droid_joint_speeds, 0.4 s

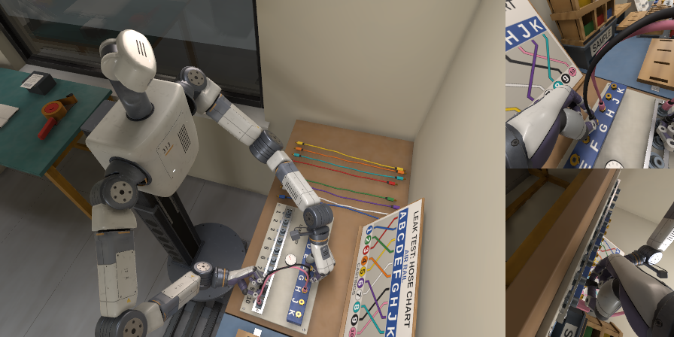R joints 40 56 -105 109 -63 -57 48, 468 -224 34, 89 -33 -33, 36 93 3, 0, tips 13 38 104, 18 60 108, 6 45 63, -10 43 56, -22 42 51. L joints 50 0 -55 56 59 -55 6, 596 -134 76, -29 -28 -91, -78 63 5, 0, tips 15 -36 123, 16 -58 125, 7 -44 67, -10 -40 59, -21 -40 54. Torso joints 848. Base. Camera 631 -506 1203, -27 52 -81, 93 35 -8

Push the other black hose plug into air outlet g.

[0.00, 0.00, 0.00, 0.00, 0.00, 0.00, 0.00, 1.00, 0.000, 0.000, 0.000, 0.000, 0.000, 0.000, 0.000, 0.000, 0.000, 0.000, 0.000, 0.000, 0.000, 0.000, 0.000, -0.03, 0.00, -0.01, -0.01, -0.01, 0.03, -0.01, 1.00, 0.000, 0.000, 0.000, 0.000, 0.000, 0.000, 0.000, 0.000, -0.007, -0.002, -0.004, -0.007, -0.001, -0.003, -0.005, 0.000, 0.000, 0.000, 0.000]
